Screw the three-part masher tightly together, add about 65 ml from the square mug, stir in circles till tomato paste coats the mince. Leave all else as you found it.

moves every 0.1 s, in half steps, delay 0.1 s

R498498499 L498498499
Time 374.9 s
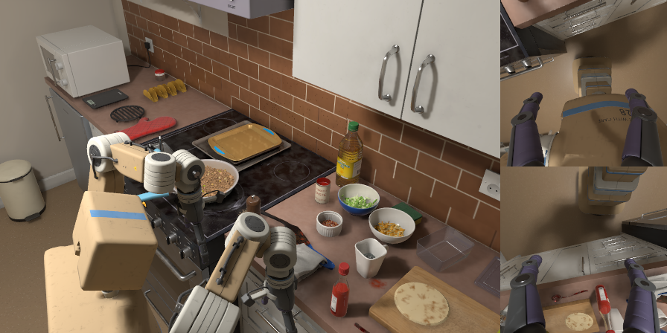C534 R511710401500600500460500592126t500426646i500574647e477646355 L460698457500600500540500408126t500575646i500426647e409640479

E509500
E531500
L496498500 E563500
E596500
E622500
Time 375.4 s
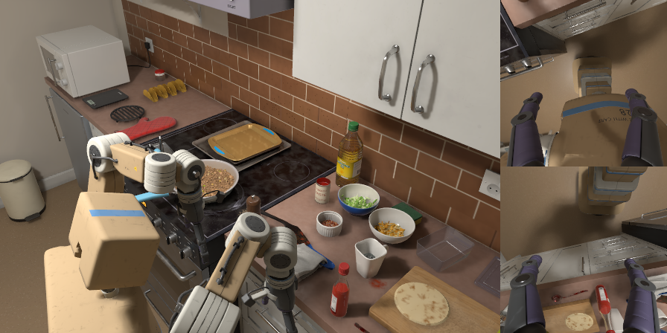C534 R511710401500600500460500592126t500426646i500574647e477646355 L460697457500600500540500408126t500575646i500426647e409640479

E636500
E639500
E629500
E606500
E574500
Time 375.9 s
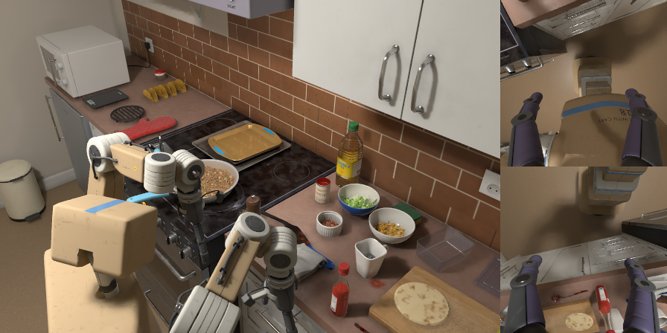C534 R511710401500600500460500592126t500426646i500574647e477646355 L460697457500600500540500408126t500575646i500426647e409640479

hold
hold
hold
R496498500
hold
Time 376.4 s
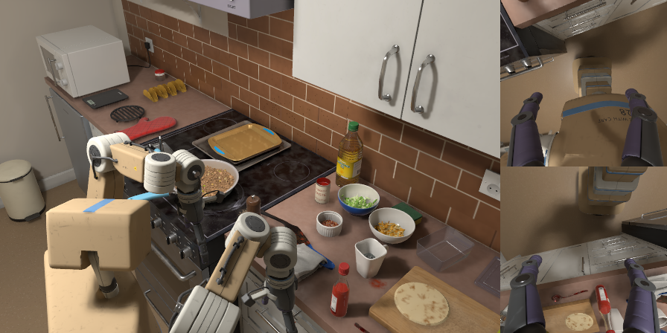C534 R511710401500600500460500592126t500426646i500574647e477646355 L460697457500600500540500408126t500575646i500426647e409640479

hold
hold
R498496498 L498496500
R498488498e506496503 L498490500e500492500
R496478500e510488505 L496480498e500480502
R496468500e510478505 L496468500e498470500
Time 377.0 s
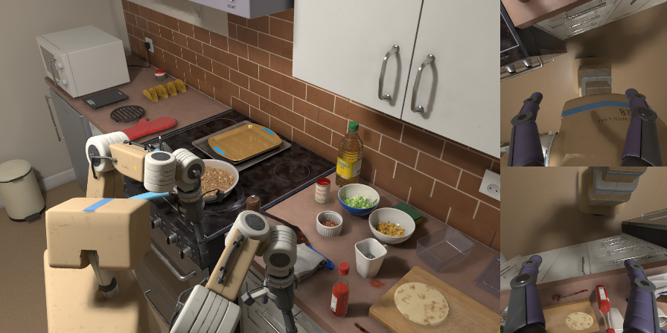C534 R511709401500600500460500592126t500426646i500574647e477645355 L460696457500600500540500408126t500575646i500426647e409639478

R496460500e509470507 L498460500e498462498
R498452500e503462510 L498452498e495456492
R498446500e493456513 L498446500e497456482
R498444498e489456513 L496444500e500458478
R498452498e495458508 L496452500e501460490
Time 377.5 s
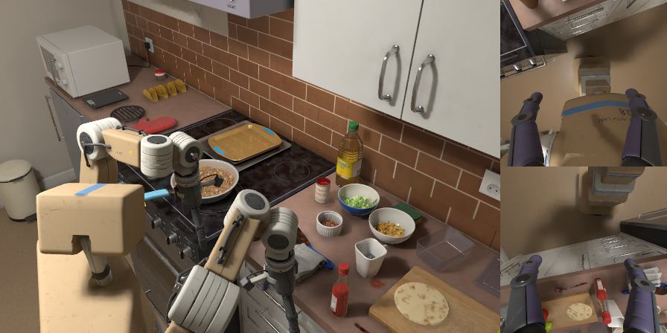C534 R511696401500600500460500592126t500426646i500574647e478636357 L460684457500600500540500408126t500575646i500426647e407629476

R498458500e500462506 L498458500e498460498
R496458500e500462506 L498458500e498460498
R496458500e500460502 L498458500e496458502
R498458500e502460502 L498460498e496458504
R498456500e500460504 L498456498e498458500
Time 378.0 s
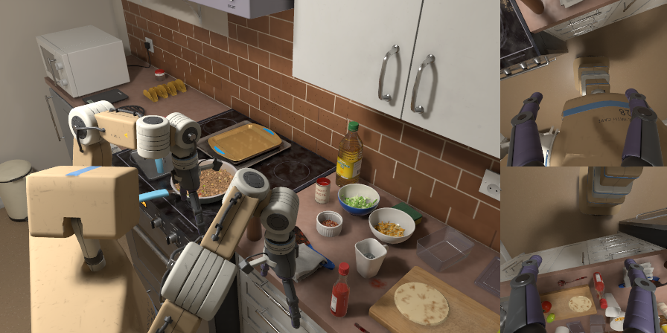C534 R511685401500600500460500592126t500426646i500574647e477624358 L460672457500600500540500408126t500575646i500426647e405617475

R498456500e500460504 L498454500e498458498
R498456500e500460504 L496456500e498458500
R498456500e500460504 L496458500e500460500
R496456498e500460502 L498456500e500458500
R496456498e500458504 L498454500e500458498
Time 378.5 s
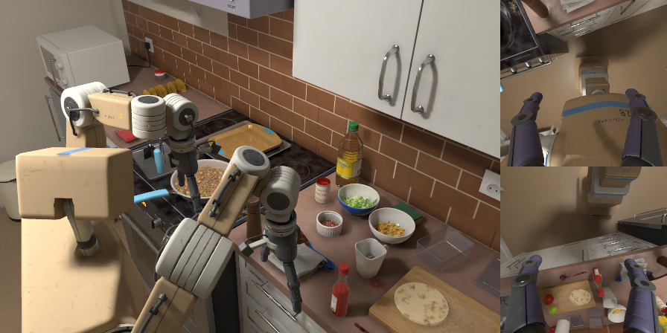C534 R511673401500600500460500592126t500426646i500574647e476612358 L460660457500600500540500408126t500575646i500426647e404605474

R498458500e500460504 L498456500e498458500
R498456500e500460504 L498456500e500458498
R496458498e502460502 L496458500e500460502
R496456498e500460504 L496458498e500458502
R498458500e502462504 L498460498e500460502
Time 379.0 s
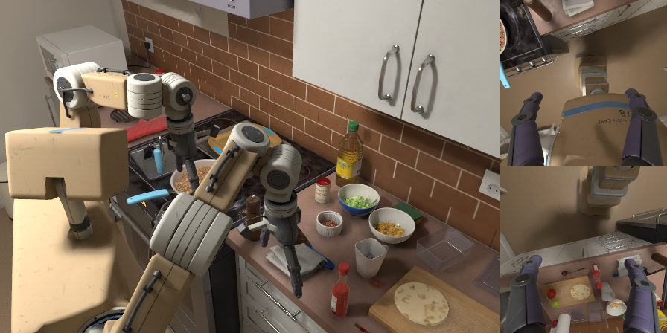C534 R511662401500600500460500592126t500426646i500574647e476601358 L460649457500600500540500408126t500575646i500426647e403593474

R498464500e506464500 L498464500e501460508
R498474500e512470495 L498472500e505466516
R496484500e508482497 L496482500e505478510
hold
R496496498
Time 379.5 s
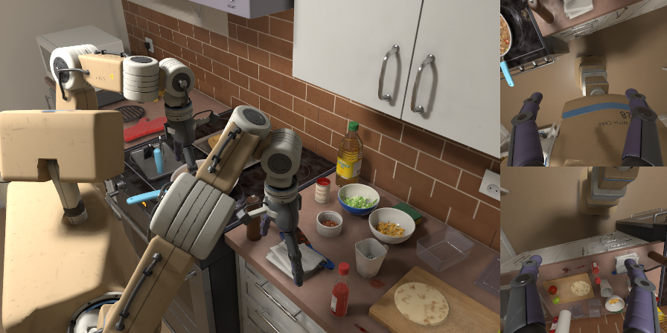C534 R511655402500600500460500592126t500426646i500574647e478592357 L460642458500600500540500408126t500575646i500426647e404583477

hold
hold
hold
E496503
E477513
E445530
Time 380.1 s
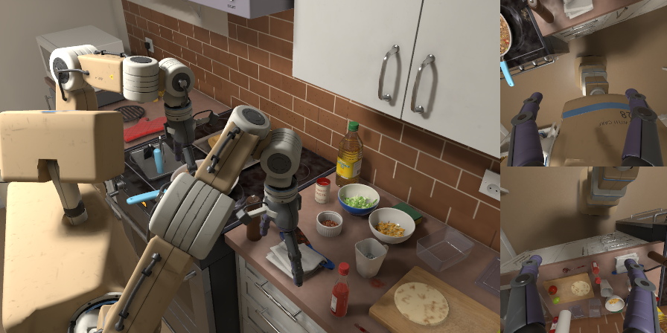C534 R511655401500600500460500592126t500426646i500574647e478592357 L460642457500600500540500408126t500575646i500426647e403583476

E413548
E393559
E391560
R497498499 E410550
E443531
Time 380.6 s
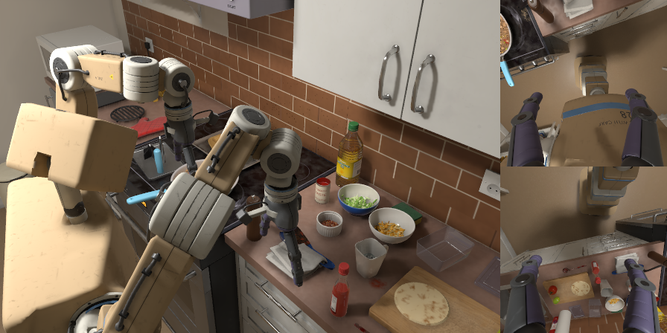C534 R511655401500600500460500592126t500426646i500574647e478592357 L460642457500600500540500408126t500575646i500426647e403583476

hold
hold
hold
hold
hold
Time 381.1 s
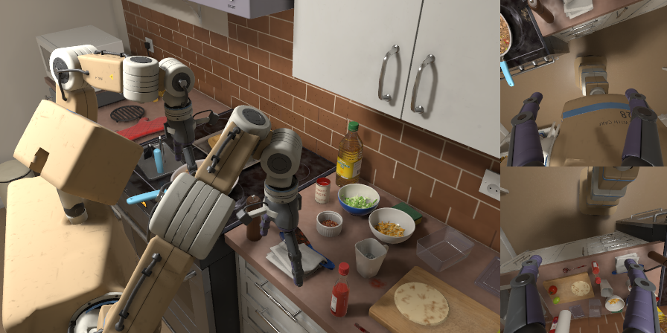C534 R511655401500600500460500592126t500426646i500574647e478592357 L460642457500600500540500408126t500575646i500426647e403583476

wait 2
B498505500
B495514500
B492524500
B489533499
L491498508 B486540499
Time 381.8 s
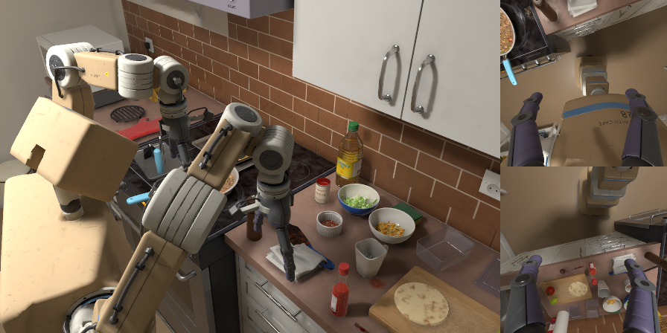C534 R506655407500600501461499592126t500426646i500574647e473592362 L455642463500600500540500408126t500575646i500426647e399583482

B484545500
B483549500
B482552499
B483551499
B483549500
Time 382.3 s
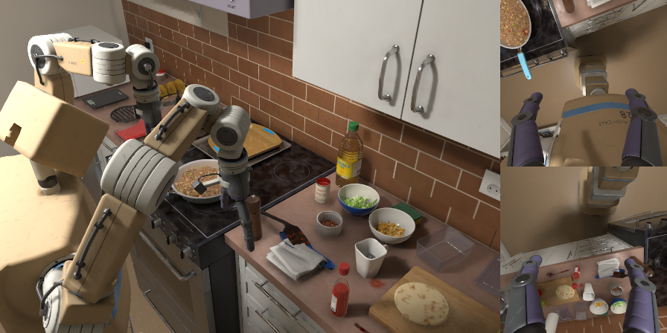C534 R487655427500600500461500592126t500426646i500574647e455592381 L436642483500600500540500408126t500575646i500426647e381583500

B485544500
B487537499
B490530499
B493521500
B496510500
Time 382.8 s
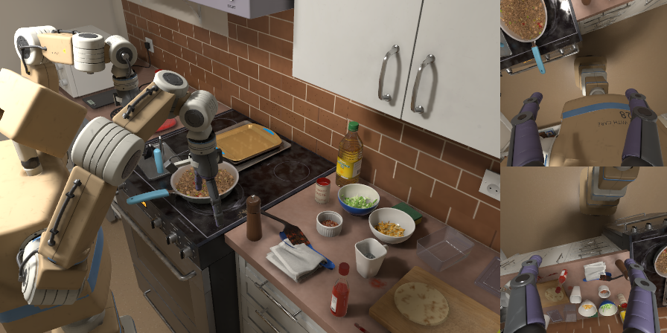C534 R472654444500600500461500592126t500426646i500574647e439592399 L421642500500600499539499408126t500575646i500426647e366583518

B498505500
B499507500
B497514500
B495521500
B494528500
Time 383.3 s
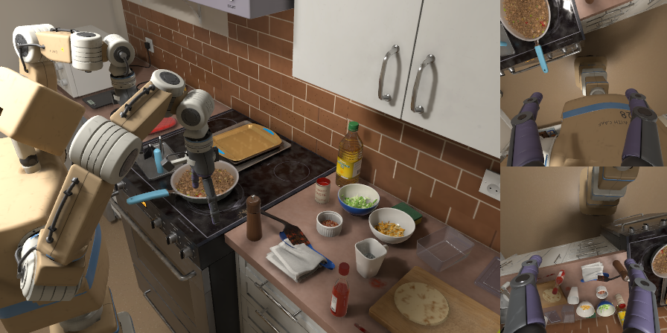C534 R470655447499600501461499592126t500426646i500574647e436592404 L419642504499600500539500408126t500575646i500426647e362583523

B493536500
B492541500
B490546500
B489550501
B488555501
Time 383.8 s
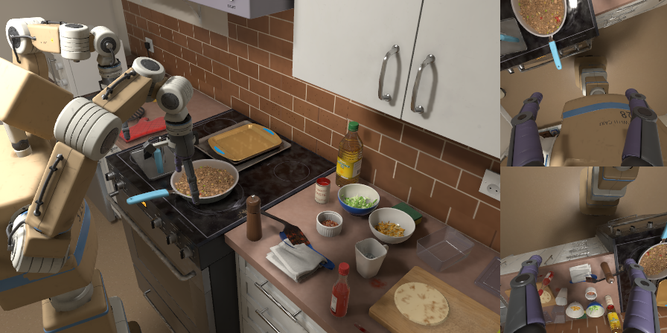C534 R456655466500600500461500592126t500426646i500574647e424592420 L405642523500600500539500408126t500575646i500426647e350583540

B488558500
B488559500
B488559500
B487559500
B487559500
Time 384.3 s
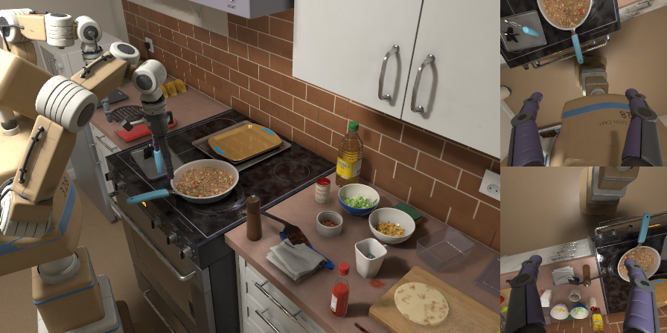C534 R437655494500600500461500592126t500426646i500574647e406592447 L386642550500600500540500408126t500575646i500426647e332583566

B488556501
B489554501
B490549500
B490547500
B491541500
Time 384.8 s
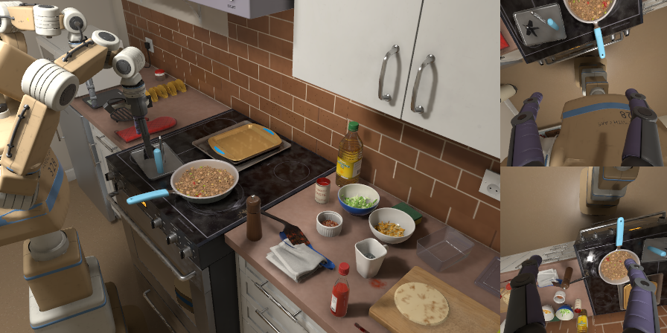C534 R420655519500600500461500592126t500426646i500574647e388592472 L369642575500600499540500408126t500575646i500426647e314583591

B493533500
B494528500
B495522500
B497514500
B499506500
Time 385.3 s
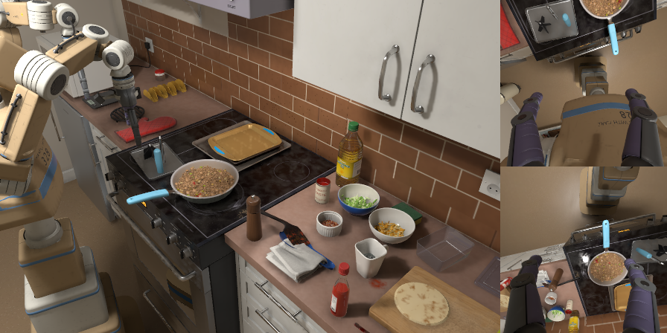C534 R410655532500600500461500592126t500426646i500574647e377592487 L359642588500600499540500408126t500575646i500426647e303583606

hold
hold
hold
hold
hold
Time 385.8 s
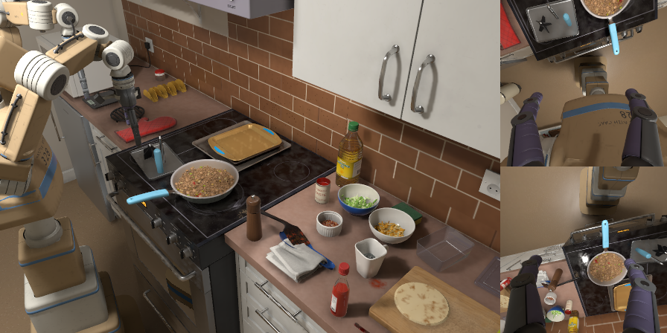C534 R410655532500600500461500592126t500426646i500574647e376592488 L359642588500600500540500408126t500575646i500426647e302583608

hold
hold
hold
L504508507500488500500t500492500i500508500
L509518516500474500500t500488500i500512500
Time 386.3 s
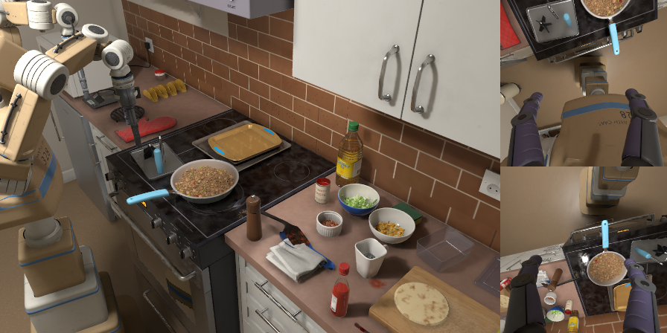C534 R410655532500600500461500592126t500426646i500574647e376592488 L359642589500600500541500409126t500574646i500426647e302583608

L514526522500452500500t500489500i500511500
L518530527500430500500t500492500i500511500e532512533
L522536534500410500500t500494500i500511500e532514536
L523542536502398499500t500495500i500511500e534520539
L526546539502390499500t500494500i500511500e536522538
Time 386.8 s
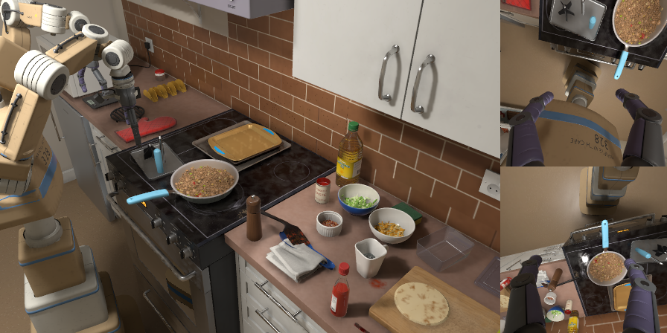C534 R410655532500600500461500592126t500426646i500574647e376592488 L365651596499600499586500450096t500558646i500446647e309586616

L528548542500390500500t500493500i500511500e536524535
L528548542500390500500t500492500i500511500e535524533
L530548540502390499500t500492500i500511500e536526532
L530548540502388499500t500492500i500512500e536528529
L528546542502392499500t500492500i500512500e534530526
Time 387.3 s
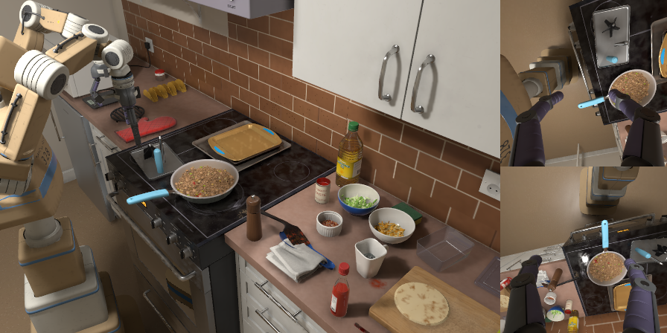C534 R410655533500600500461500592126t500426646i500574647e376592488 L374665608499600500587501550068t500547646i500462647e319593626

L528546542502392499500t500492500i500505500e531530523
L530548540502388499500t500489500i500506500e534536523
L530548540500390500500t500488500e534536521
L530548540500392500500t500497499i500507498e531534518
L530548540502390499500t500488496i500521493
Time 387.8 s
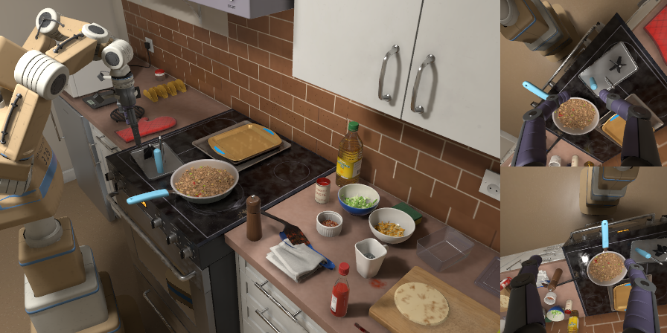C534 R410655533500600500461500592126t500426646i500574647e376592488 L382679620499600499501501600042t500531647i500472647e327601633

L528548542502388499500t500495499i500506499
L528548542502390499500t500488498i500511497e530542513
L530546540502394499500t500502502i500489503e529540506
L529546539502392499500i500489503e533550508
L529548539502390499500e534552505
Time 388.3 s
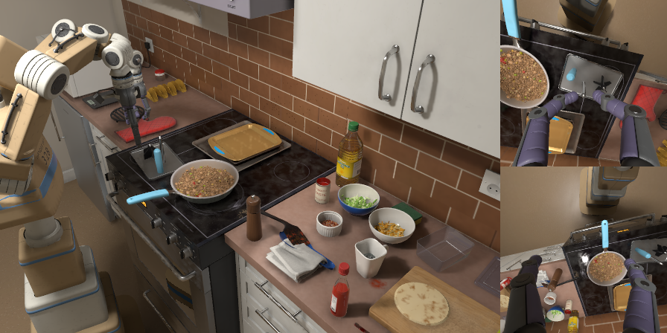C534 R410655533500600500461500592126t500426646i500574647e376592488 L391693631499600499414500551026t500524645i500481645e336612637

L527546537502390499500i500495501e531548499
L526540536502392499500t500501500e530548495
L522536531502402499500e529548493
L518532527502418499500
L514524519502444499500
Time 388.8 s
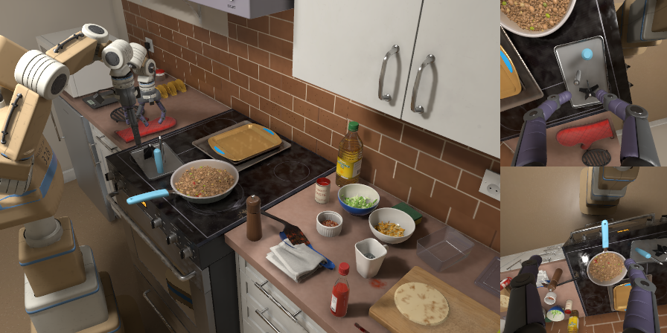C534 R410654533500600500461500592126t500426646i500574647e376591488 L399705641499600500410499457038t500527646i500473647e344625638

L510518515502466499500
L504508507502484499500
hold
hold
hold
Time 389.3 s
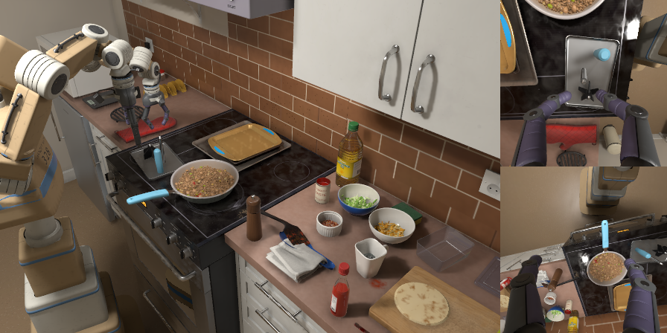C534 R410655533500600500461500592126t500426646i500574647e376591488 L402709645500600500422500437038t500527646i500473647e348631635

hold
hold
L492496497
L490496495
hold
hold
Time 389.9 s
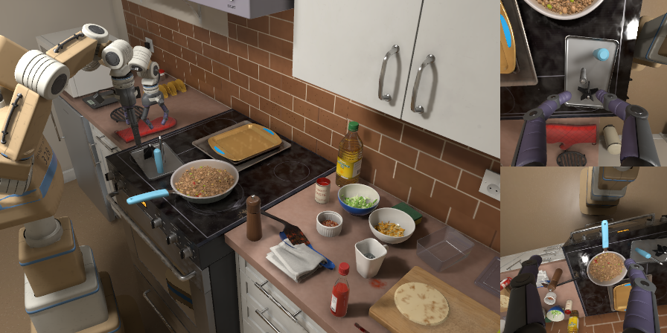C534 R410655533500600500461500592126t500426646i500574647e376591488 L401708644500600500422500437038t500527646i500473647e347631636

L496500498t500499500i500501500
L496514498t500497499i500505499
L495530497t500489497i500517495
L495546497t500496499i500507498
L496556498499500498500t500489497i500516495
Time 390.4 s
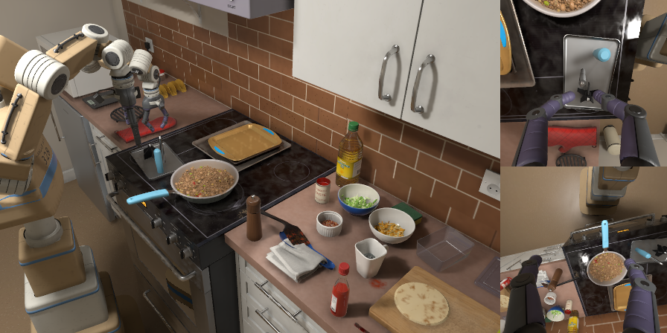C534 R410655533500600500461500592126t500426646i500574647e376591488 L401713644500600500422500438021t500521644i500483644e347633637

L494562500t500504502i500493503
L495560497
L495552497
L496540498
L497532497
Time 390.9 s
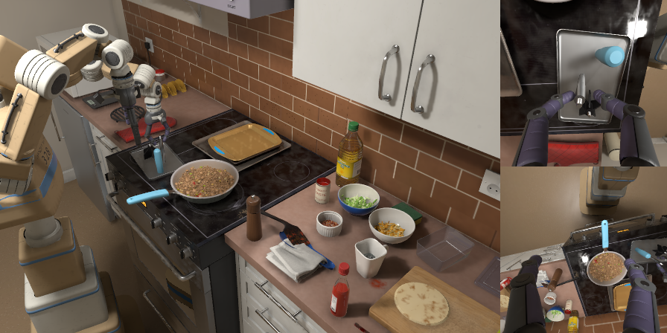C534 R410655533500600500461500592126t500426646i500574647e376591488 L401730644500600500422500438029t500523646i500478647e348643641

L497524497
L496512498
hold
hold
hold
